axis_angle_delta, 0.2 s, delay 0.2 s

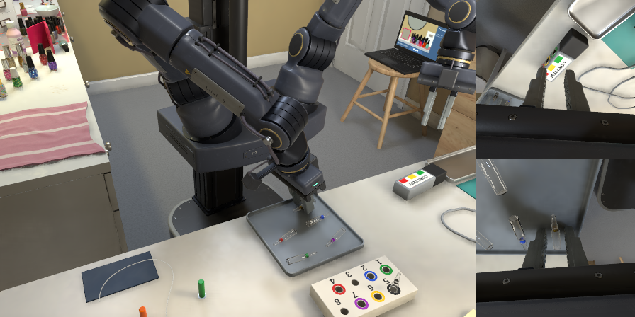R 466 -158 21, -1 34 -94, -100 -3 0, 22. L 505 164 133, 16 -31 -94, 88 47 0, 22. Camera 911 -607 558, -69 45 -57, 54 84 1

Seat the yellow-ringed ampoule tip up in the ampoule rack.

right position: 0.0 0.1 -0.2; rotation: -0.44 -0.81 -0.39 0.1; gripper: 1.7
left position: 0.0 0.0 0.0
